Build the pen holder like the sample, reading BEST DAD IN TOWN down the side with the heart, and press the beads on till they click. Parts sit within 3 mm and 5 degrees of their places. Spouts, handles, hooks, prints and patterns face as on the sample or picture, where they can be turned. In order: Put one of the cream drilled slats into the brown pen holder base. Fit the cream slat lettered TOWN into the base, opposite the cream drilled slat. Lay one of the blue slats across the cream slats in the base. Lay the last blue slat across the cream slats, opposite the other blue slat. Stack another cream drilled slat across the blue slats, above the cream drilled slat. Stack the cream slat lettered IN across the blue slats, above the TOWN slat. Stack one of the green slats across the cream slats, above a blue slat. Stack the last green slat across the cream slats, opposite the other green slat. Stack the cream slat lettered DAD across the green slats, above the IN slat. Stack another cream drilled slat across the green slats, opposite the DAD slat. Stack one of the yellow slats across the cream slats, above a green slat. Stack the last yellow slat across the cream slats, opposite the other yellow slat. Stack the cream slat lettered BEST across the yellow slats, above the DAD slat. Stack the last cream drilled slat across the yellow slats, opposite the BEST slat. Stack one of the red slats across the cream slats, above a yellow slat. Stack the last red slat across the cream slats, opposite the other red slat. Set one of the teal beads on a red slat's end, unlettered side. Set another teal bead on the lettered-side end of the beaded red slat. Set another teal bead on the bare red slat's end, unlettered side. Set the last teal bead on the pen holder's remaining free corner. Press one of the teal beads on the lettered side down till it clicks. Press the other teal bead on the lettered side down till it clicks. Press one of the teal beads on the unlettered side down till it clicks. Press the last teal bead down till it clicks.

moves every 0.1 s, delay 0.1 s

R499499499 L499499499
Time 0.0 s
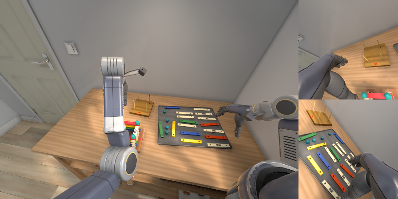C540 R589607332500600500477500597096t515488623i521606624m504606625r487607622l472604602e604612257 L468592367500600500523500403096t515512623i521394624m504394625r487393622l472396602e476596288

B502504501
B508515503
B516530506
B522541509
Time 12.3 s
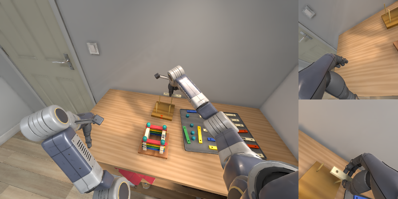C540 R534620411500600500529500596013t515533624i523561625m506561625r490543556l478542551e565591320 L439607323500600500511500401096t515512623i521394624m504394625r487393622l472396602e469620272

R480498509501502500500
R491499504
hold
hold
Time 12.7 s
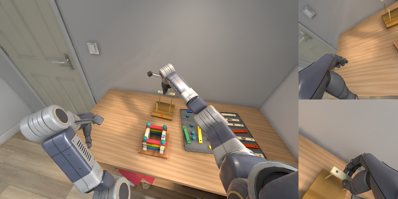C540 R529619414500600501530499595013t515533624i523561625m506561625r490543556l478542551e560588322 L439607323500600500511500401096t515512623i521394624m504394625r487393622l472396602e469620272

R500500498
R500501498
R500506500
R500511502499501499500
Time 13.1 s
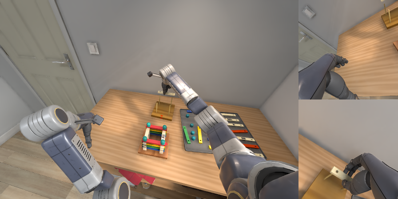C540 R529621414500600501530499595013t515533624i523561625m506561625r490543556l478542551e560589322 L439607323500600500511500401096t515512623i521394624m504394625r487393622l472396602e469620272

R500512501
R500509500500500500500
R500508499
R500505498
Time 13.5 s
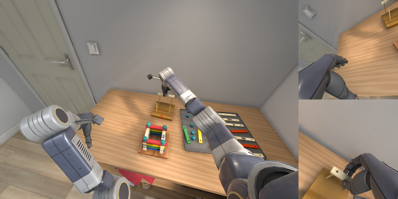C540 R529625415500600500531500595013t515533624i523561625m506561625r490543556l478542551e559590321 L439607323500600500511500401096t515512623i521394624m504394625r487393622l472396602e469620272

R499505498
R499505499
hold
hold
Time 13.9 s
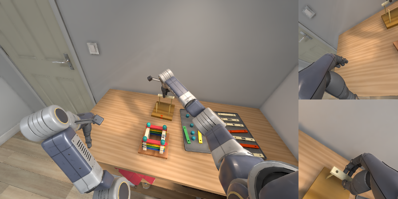C540 R529628415500600500531500595013t515533624i523561625m506561625r490543556l478542551e558591321 L439607323500600500511500401096t515512623i521394624m504394625r487393622l472396602e469620272

hold
hold
R500507498
R500516498
R500526499
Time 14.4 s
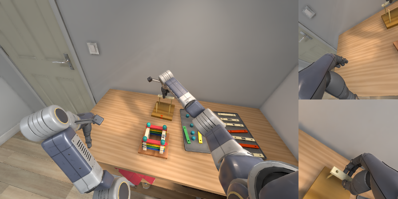C540 R529631415500600500531500595013t515533624i523561625m506561625r490543556l478542551e558592321 L439607323500600500511500401096t515512623i521394624m504394625r487393622l472396602e469620272

R500532499
R500534498e497509496
R500531498
R500522499
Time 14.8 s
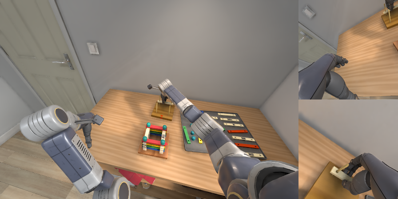C540 R529646415500600500531500595013t515533624i523561625m506561625r490543556l478542551e557597319 L439607323500600500511500401096t515512623i521394624m504394625r487393622l472396602e469620271

R499513499t501514495i499492497m500493497
R499504499t500505499i500497499m500498499
Rt500499500i500501500m500501500
Rt500498500i500503500m500502500
R500500498t500497500i500503500m500503500
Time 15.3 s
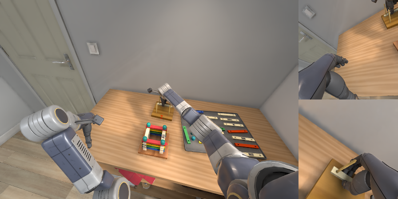C540 R529649415500600500531500595016t515531624i524562625m506562625r490543556l478542551e556598319 L439607323500600500511500401096t515512623i521394624m504394625r487393622l472396602e469620272

Rt500497500i500504500m500504500
Rt500496500i500502500m500502500
hold
Rt500496500
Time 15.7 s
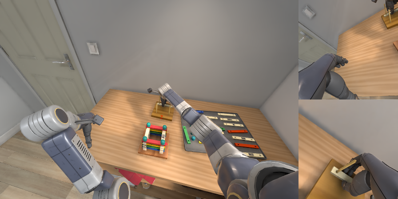C540 R529649415500600500531500595021t515529624i524565625m506565625r490543556l478542551e556598318 L439607323500600500511500401096t515512623i521394624m504394625r487393622l472396602e469620272

hold
hold
Rt500498501
hold
R500498499
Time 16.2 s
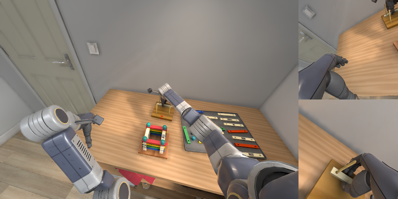C540 R529649415500600500531500595023t515527624i524565625m506565625r490543556l478542551e556598318 L439607323500600500511500401096t515512623i521394624m504394625r487393622l472396602e469620272

R500492499
R500482499
R500466499t500501500i500501500m500501500r500498503l500499503
R501454498r500497504
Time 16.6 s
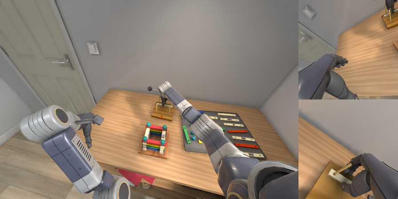C540 R529642415500600500531500595025t515526625i524565625m506565625r490543557l478541551e558596319 L439607323500600500511500401096t515512623i521394624m504394625r487393622l472396602e469620271

R507451496r500498507l501498506
R516456493l500499504e516486503
R531474489500498500500r500499503l500500503e527496496
R544493486r500500502l500500502
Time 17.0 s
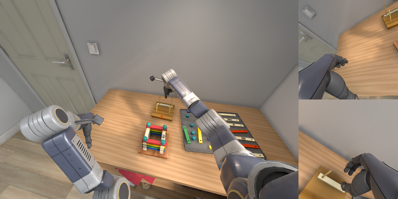C540 R537625412500600501530499595024t515527625i524566625m506566625r490540563l478540557e566592319 L439607323500600500511500401096t515512623i521394624m504394625r487393622l472396602e470620271

R549506484499498500500r500500502l501499502
R549509484499498500500r500500502l501500501
R549510484500498500500l501500501
R548510484500498500500
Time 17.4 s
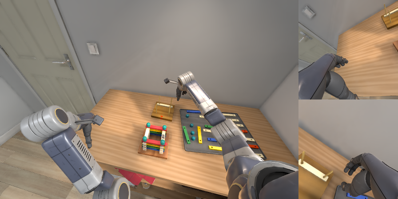C540 R558628406500600500527500596024t515527625i524566625m506566625r490540566l479539559e579600310 L439607323500600500511500401096t515512623i521394624m504394625r487393622l472396602e469620271

R548510484500498500500e526510478
R549509484500498500500
R549509484500498500500
R548509484500498500500
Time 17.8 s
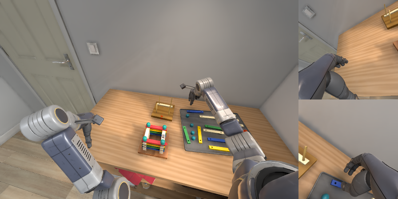C540 R579632399500600500524500597024t515527625i524566625m506566625r490540566l479539559e589604300 L439607323500600500511500401096t515512623i521394624m504394625r487393622l472396602e469620272

R548510484500498500500
R548510484500498500500
R548510484500498500500e514501483
R549509484500498500500
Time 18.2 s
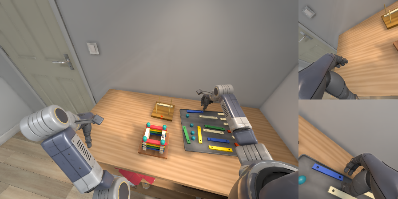C540 R601637392500600500521500598024t515527625i524566625m506566625r490540566l479539559e595606291 L439607323500600500511500401096t515512623i521394624m504394625r487393622l472396602e469620272

R549509484500498499500
R548509484500498499500
R548509484500498500500
R548509484500498500500
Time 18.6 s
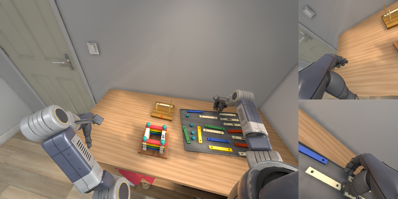C540 R622642385500600500518500598024t515527625i524566625m506566625r490540566l479539559e599605286 L439607323500600500511500401096t515512623i521394624m504394625r487393622l472396602e469620272

R547509484501498500500
R545508485501498500500
R534505488
R521503492500499499500
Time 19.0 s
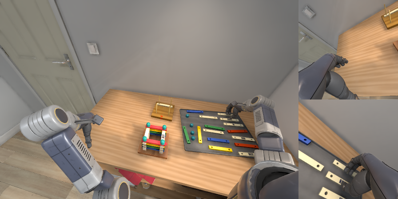C540 R641646379499600500515500599024t515527625i524566625m506566625r490540566l479539559e602602286 L439607323500600500511500401096t515512623i521394624m504394625r487393622l472396602e469620272

R509501496
hold
hold
R499503498500499500500
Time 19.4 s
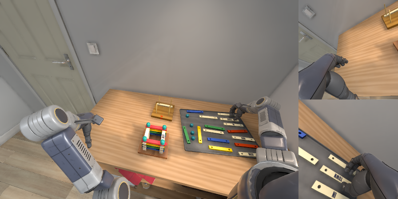C540 R643646379500600500515500599024t515527625i524566625m506566625r490540566l479539559e603601286 L439607323500600500511500401096t515512623i521394624m504394625r487393622l472396602e469620272

R499508498500498500500
R498511498
R498511499
R499510499e500499501
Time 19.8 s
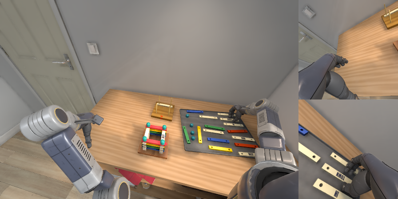C540 R643651378500600500513500599024t515527625i524566625m506566625r490540566l479539559e602602286 L439607323500600500511500401096t515512623i521394624m504394625r487393622l472396602e469620272

R499507499
R500503498
hold
Rt500505500i500497500m500496500
Rt500506500i500496500
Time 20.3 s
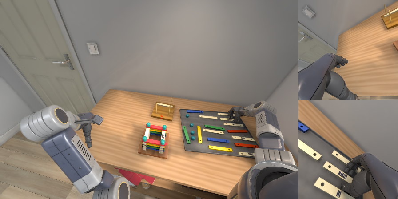C540 R643653378500600500513500599024t515528625i524566625m506566625r490540566l479539559e602602286 L439607323500600500511500401096t515512623i521394624m504394625r487393622l472396602e469620272

Rm500495500
Rt500506499i500496500m500495500
Rt500502499i500496500
Ri500498500m500501500
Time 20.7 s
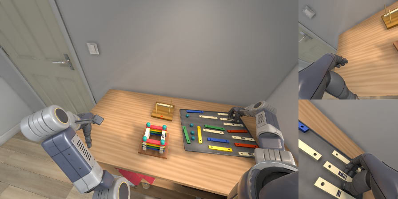C540 R643653378500600500513500599016t515531625i524562625m506561626r490540566l479539559e602602286 L439607323500600500511500401096t515512623i521394624m504394625r487393622l472396602e469620272

Rt501510497i499498499m500497498
Rt502517495i499495498m500493497r500500497l500500498
R499500499t502522493i499492497m500490496
Ri499491497r500500497l501500497
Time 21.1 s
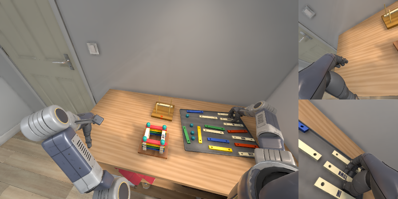C540 R643653378500600500513500599014t515532624i524561625m506561625r490540564l479539558e602602286 L439607323500600500511500401096t515512623i521394624m504394625r487393622l472396602e469620272

Rr500500497
Rl501501498
Rr500500497l500500498
R499499499
R499492499r500501497l500500498
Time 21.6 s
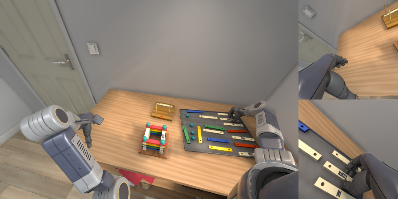C540 R643653378500600500513500599013t515533624i524561625m507560625r490540560l479540555e602602286 L439607323500600500511500401096t515512623i521394624m504394625r487393622l472396602e469620272

R498483498500499500500
R494474493500494499500
R488473487500489500500m499490495r500501498l500501498
R483482483500484500500
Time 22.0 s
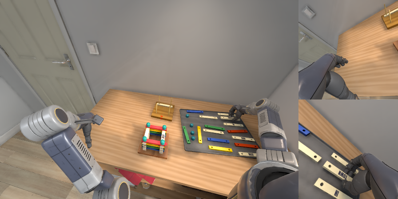C540 R641646377501600500507500600013t515533624i524561625m507561625r490541558l479540553e604602283 L439607323500600500511500401096t515512623i521394624m504394625r487393622l472396602e469620272

R481493480500482500500
R480499480500481501500r499502499l500501499
R480500480500481501500
R480499479500481500500
